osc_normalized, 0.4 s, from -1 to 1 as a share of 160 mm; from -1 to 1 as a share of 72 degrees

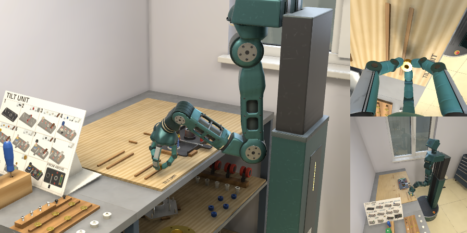R 360 82 831, 17 5 -98, -93 34 -14, 17, tips 0 -21 152, 13 7 151, -13 8 151. Base. Camera -611 1579 1629, 49 -81 -33, -86 -52 0

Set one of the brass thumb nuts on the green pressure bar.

[0.032, -0.012, 0.025, 0.000, 0.000, -0.007, 0.96, 0.000, -0.051, 0.039, 0.056, 0.031, 0.057, -0.057, 0.032, 0.058, 0.000, 0.000, 0.000]
